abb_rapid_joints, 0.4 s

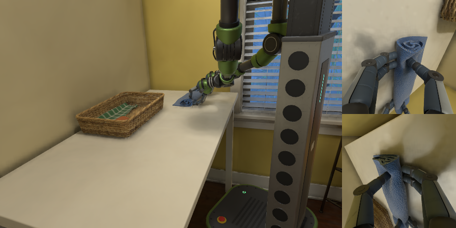R joints 20 -9 75 102 -36 66, 523 -262 803, 58 17 -79, -76 -22 -61, 23, tips 0 -26 146, 12 13 148, -12 14 147. L joints -61 11 51 -84 -73 -65, 459 -76 802, 58 16 -80, 77 23 60, 18, tips 0 24 146, 12 -11 147, -12 -10 147. Torso joints 746. Base. Camera -321 984 1220, 63 -69 -35, -75 -65 -7
T_ROB_R: MoveAbsJ [19.9,-9.3,75.4,102.0,-35.7,66.3], vmax, fine, tool0;
T_ROB_R: g_MoveTo 22.6;
T_ROB_R: Set_thumb [0.0,-25.9,146.3];
T_ROB_R: Set_index [11.5,13.3,147.7];
T_ROB_R: Set_middle [-11.5,14.4,147.0];
T_ROB_L: MoveAbsJ [-60.8,11.5,51.4,-83.9,-72.6,-64.9], vmax, fine, tool0;
T_ROB_L: g_MoveTo 18.1;
T_ROB_L: Set_thumb [0.0,24.4,146.5];
T_ROB_L: Set_index [11.5,-11.3,147.3];
T_ROB_L: Set_middle [-11.5,-10.4,147.1];
Set_torso [745.7];
Set_base [0.0,0.0,0.0];

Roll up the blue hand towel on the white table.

T_ROB_R: MoveAbsJ [29.7,-16.9,82.6,96.7,-44.7,68.0], vmax, fine, tool0;
T_ROB_R: g_MoveTo 6.1;
T_ROB_R: Set_thumb [0.0,-25.2,145.3];
T_ROB_R: Set_index [11.5,2.9,145.9];
T_ROB_R: Set_middle [-11.5,5.8,146.3];
T_ROB_L: MoveAbsJ [-69.3,9.1,55.6,-80.0,-80.4,-65.6], vmax, fine, tool0;
T_ROB_L: g_MoveTo 0.3;
T_ROB_L: Set_thumb [0.0,21.4,145.5];
T_ROB_L: Set_index [11.5,-2.0,146.4];
T_ROB_L: Set_middle [-11.5,-2.2,147.0];
Set_base [0.1,-0.1,0.0];
